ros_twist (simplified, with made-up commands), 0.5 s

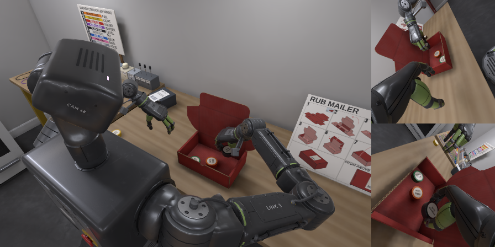R 516 -63 90, 24 -1 -97, -1 100 -1, 46, tips 15 14 124, 23 74 125, 6 74 125, -11 43 56, -22 42 51. L 418 220 146, 9 4 -99, -33 94 0, 75, tips 15 -2 124, 24 -92 125, 6 -92 125, -10 -40 66, -21 -39 60. Base. Camera -102 -349 797, 60 49 -64, 59 -80 -6

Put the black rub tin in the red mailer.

right_twist: {linear: {x: 0.000, y: 0.001, z: -0.125}, angular: {x: 0.01, y: 0.00, z: 0.01}}
right_gripper: {position: 0.031}
right_thumb: {thumb_x: 0.000, thumb_y: 0.000, thumb_z: 0.000}
right_index: {index_x: 0.000, index_y: 0.000, index_z: 0.000}
right_middle: {middle_x: 0.000, middle_y: 0.000, middle_z: 0.000}
right_ring: {ring_x: 0.000, ring_y: 0.000, ring_z: 0.000}
right_little: {little_x: 0.000, little_y: 0.000, little_z: 0.000}
left_twist: {linear: {x: -0.001, y: -0.001, z: 0.001}, angular: {x: 0.00, y: 0.00, z: 0.00}}
left_gripper: {position: 0.075}
left_thumb: {thumb_x: 0.000, thumb_y: 0.000, thumb_z: 0.000}
left_index: {index_x: 0.000, index_y: 0.000, index_z: 0.000}
left_middle: {middle_x: 0.000, middle_y: 0.000, middle_z: 0.000}
left_ring: {ring_x: 0.000, ring_y: 0.000, ring_z: 0.000}
left_little: {little_x: 0.000, little_y: 0.000, little_z: 0.000}
cmd_vel: {linear: {x: 0.000, y: 0.000}, angular: {z: 0.000}}
